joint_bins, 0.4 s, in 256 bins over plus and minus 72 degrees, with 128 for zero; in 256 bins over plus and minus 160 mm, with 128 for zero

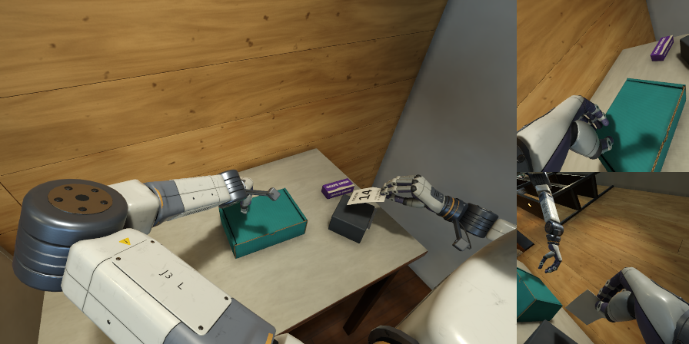R joints -41 46 16 125 -11 24 51, 413 -265 196, 75 46 -48, 35 34 87, 0, tips 15 42 124, 21 53 125, 4 52 126, -12 47 121, -27 49 110. L joints 105 35 -129 103 54 -27 62, 590 103 143, 6 -4 -100, -84 54 -7, 20, tips 15 -28 124, 21 -62 126, 4 -65 125, -12 -63 122, -27 -67 109. Torso joints 752. Base. Camera 100 296 743, 68 -32 -66, -43 -90 0

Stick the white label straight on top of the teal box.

149 122 103 140 122 92 123 0 128 128 128 128 128 128 128 128 128 128 128 128 128 128 128 125 124 132 105 208 133 31 19 128 124 128 128 134 128 128 133 128 128 133 128 128 133 128 128 128 128 128
